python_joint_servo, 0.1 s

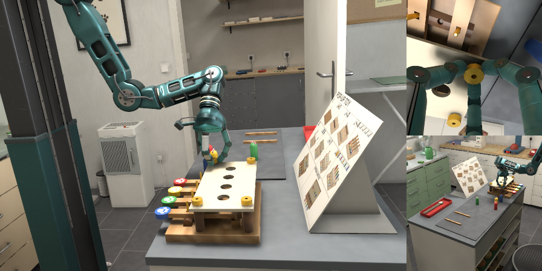R joints -7 14 89 -41 -112 -84, 445 -21 113, 0 1 -100, 20 98 1, 22, tips 0 -20 152, 17 10 152, -16 9 152. Torso joints 827. Base. Camera 612 -959 466, -19 94 -28, 98 17 -10
arm.servo_j([-0.124, 0.249, 1.549, -0.709, -1.952, -1.465])
arm.gripper.move(0.022)
arm.move_thumb(0.000, -0.020, 0.152)
arm.move_index(0.017, 0.010, 0.152)
arm.move_middle(-0.016, 0.009, 0.152)
torso.move(0.827)
base.move(0.000, 0.000, 0.000)

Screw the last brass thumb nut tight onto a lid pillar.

arm.servo_j([-0.135, 0.156, 1.676, -0.693, -1.696, -1.829])
arm.gripper.move(0.025)
arm.move_thumb(0.000, -0.022, 0.152)
arm.move_index(0.019, 0.011, 0.152)
arm.move_middle(-0.018, 0.010, 0.152)
base.move(0.000, 0.000, 0.001)
